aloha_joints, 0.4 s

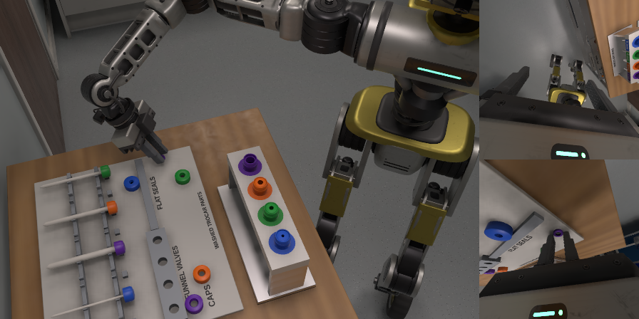R joints 87 98 -110 82 -60 83 -125, 258 -516 27, -9 49 -87, -98 -18 0, 18. L joints 151 40 -109 108 140 -99 64, 307 149 382, 0 0 -100, 0 -100 0, 110. Torso joints 419. Base. Camera 848 -81 910, -57 -23 -79, -37 93 0
[2.641, 0.692, -1.901, 1.879, 2.444, -1.722, 1.115, 1.00, 1.513, 1.710, -1.913, 1.423, -1.039, 1.448, -2.174, 0.16, 0.419, 0.000, 0.000, 0.000]

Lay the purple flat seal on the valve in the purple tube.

[2.641, 0.692, -1.901, 1.879, 2.444, -1.722, 1.115, 1.00, 1.631, 1.791, -1.786, 1.633, -1.104, 1.594, -1.938, 0.15, 0.419, 0.000, 0.000, 0.000]
